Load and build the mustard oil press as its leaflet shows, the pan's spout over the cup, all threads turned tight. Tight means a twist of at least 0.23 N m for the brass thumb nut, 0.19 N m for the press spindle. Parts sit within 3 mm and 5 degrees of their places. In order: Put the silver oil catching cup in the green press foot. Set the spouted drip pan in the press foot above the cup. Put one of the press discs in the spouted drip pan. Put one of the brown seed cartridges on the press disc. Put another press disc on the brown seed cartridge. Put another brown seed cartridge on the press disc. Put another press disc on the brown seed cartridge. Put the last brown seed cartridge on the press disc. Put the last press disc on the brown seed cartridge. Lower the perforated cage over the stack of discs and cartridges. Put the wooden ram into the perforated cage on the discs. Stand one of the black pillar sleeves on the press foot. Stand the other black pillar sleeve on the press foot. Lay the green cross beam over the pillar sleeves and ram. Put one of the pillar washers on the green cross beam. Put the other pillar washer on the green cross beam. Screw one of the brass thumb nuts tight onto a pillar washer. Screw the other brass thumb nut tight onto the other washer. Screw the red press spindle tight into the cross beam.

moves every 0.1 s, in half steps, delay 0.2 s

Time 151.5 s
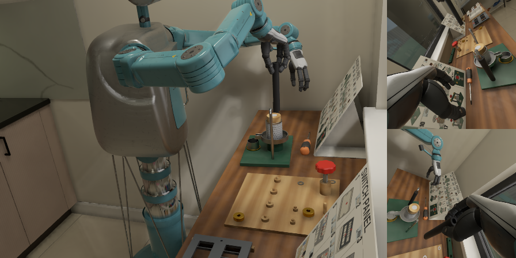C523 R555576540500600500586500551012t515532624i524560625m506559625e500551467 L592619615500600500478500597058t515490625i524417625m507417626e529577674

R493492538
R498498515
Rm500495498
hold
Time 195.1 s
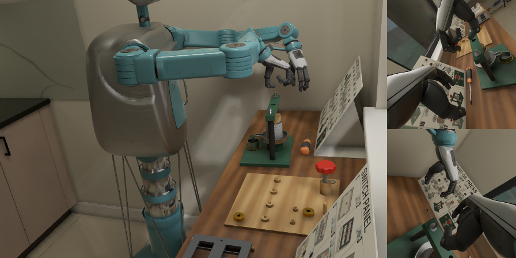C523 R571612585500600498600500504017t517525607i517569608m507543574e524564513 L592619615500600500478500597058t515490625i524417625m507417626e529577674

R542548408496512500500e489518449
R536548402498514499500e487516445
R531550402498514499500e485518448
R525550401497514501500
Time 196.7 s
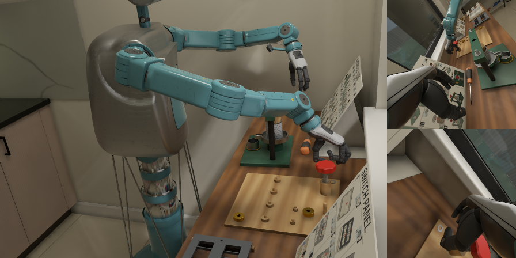C523 R591655510495599489593500463017t517525607i517569608m507543574e512581486 L592619615500600500478500597058t515490625i524417625m507417626e529577674

hold
hold
hold
hold
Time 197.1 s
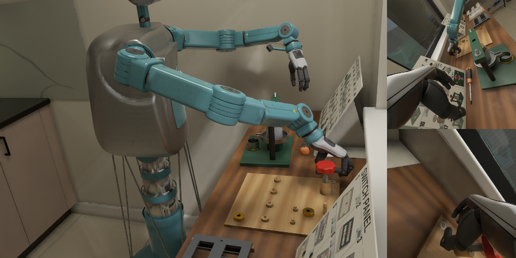C523 R591661508496599489592500460017t517525607i517569608m507543574e512585489 L592619615500600500478500597058t515490625i524417625m507417626e529577674

R500516500
R497532501
R497536501
R500526500
R500514500
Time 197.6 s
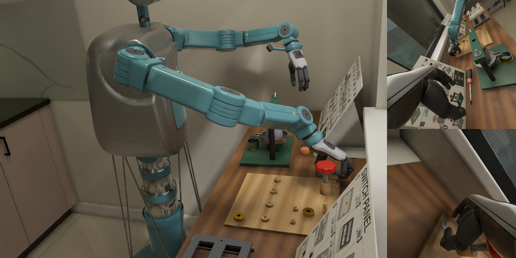C523 R591666508495599489592500460017t517525607i517569608m507543574e511588491 L592619615500600500478500597058t515490625i524417625m507417626e529577674

Ri500501500
hold
hold
Rt501505500i500496501
hold
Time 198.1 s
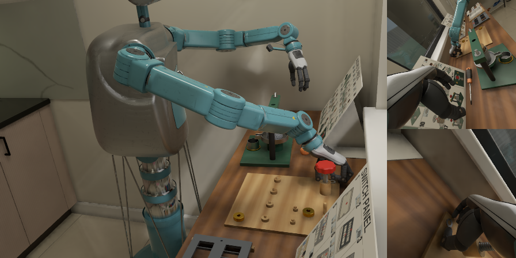C523 R591668507496599489592499460016t516525606i517569607m507543574e511588491 L592618615500600500478500597058t515490625i524417625m507417626e529577674

hold
Ri501496501
Ri500496501
Rt500501500i500496501
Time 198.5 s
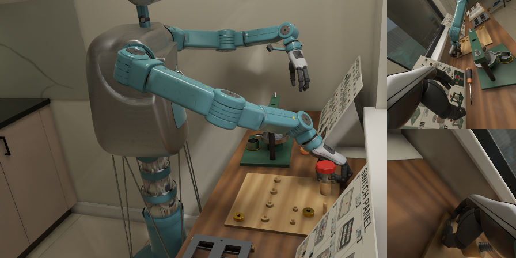C523 R591668507496599489592499460010t517529606i518565607m507543574e511588491 L592619615500600500478500597058t515490625i524417625m507417626e529577674

Rt500502500i500496501
Rt500503500i500495501
Rt500504500
Rt500501500i500499500
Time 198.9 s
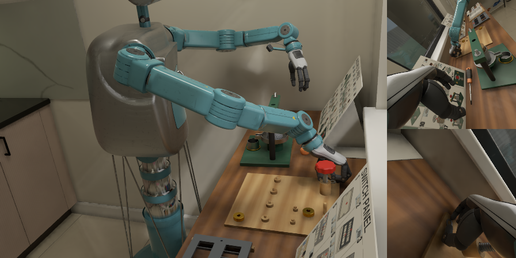C523 R591667507496599489592499460006t517531607i518560608m507543574e511588491 L592619615500600500478500597058t515490625i524417625m507417626e529577674

Rt500501499i500498499m500500499
Rt501501498m500500497
Rt501502499i501497499
Rm500500497
R497500501
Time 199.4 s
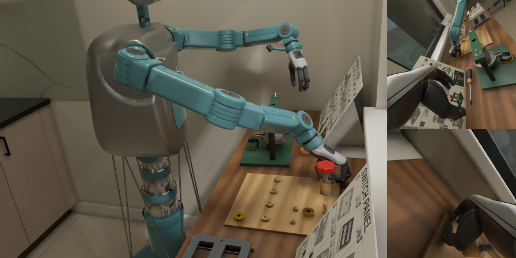C523 R591667507496599489592499460006t518531607i518560608m507543572e511588491 L592619615500600500478500597058t515490625i524417625m507417626e529577674

R499494502t500502499m500501498
R500486500
R500482500
R500482500
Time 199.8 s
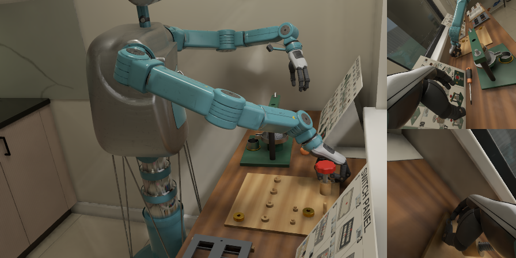C523 R591666508496599489592500460006t518532607i519560608m507544569e511588491 L592619615500600500478500597058t515490625i524417625m507417626e529577674

R500486500
R500490500
hold
hold
